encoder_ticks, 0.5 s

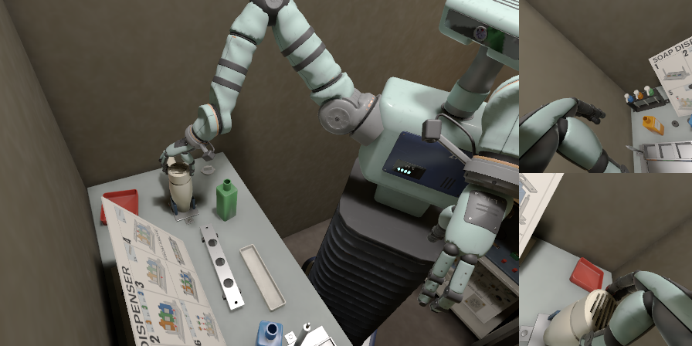R joints 7 137 -51 125 66 -41 131, 268 -590 165, 0 0 -100, 37 -93 0, 52, tips 13 7 105, 18 72 105, 3 71 105. L joints 135 38 -90 87 127 -95 106, 466 -36 439, 0 0 -100, -100 0 0, 81, tips 13 10 103, 18 -89 104, 3 -89 105. Torso joints 305. Base. Camera 749 -174 767, -68 -25 -69, -43 90 9
2133,3608,1462,3471,2804,1583,3537,52,13,7,105,18,72,105,3,71,105,3586,2484,1020,3043,3489,972,3251,81,13,10,103,18,-89,104,3,-89,105,305,0,0,2048

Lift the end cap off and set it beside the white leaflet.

2355,3585,1164,3337,2217,2215,3085,37,15,39,98,17,50,102,3,59,103,3585,2486,1020,3045,3487,973,3250,81,13,10,103,18,-89,104,3,-89,105,305,0,0,2048
